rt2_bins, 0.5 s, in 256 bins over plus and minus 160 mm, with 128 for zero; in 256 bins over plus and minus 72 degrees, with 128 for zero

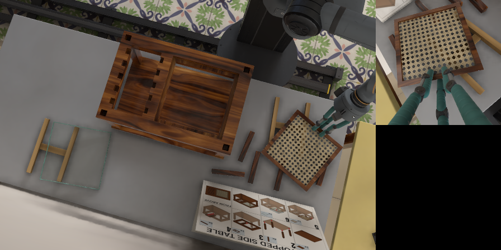R 422 249 29, 45 -23 -86, 0 -97 25, 25. Base. Camera 735 -178 1350, -15 -4 -99, -27 96 0

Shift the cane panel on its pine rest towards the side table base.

0 128 128 137 126 124 128 255 128 128 128
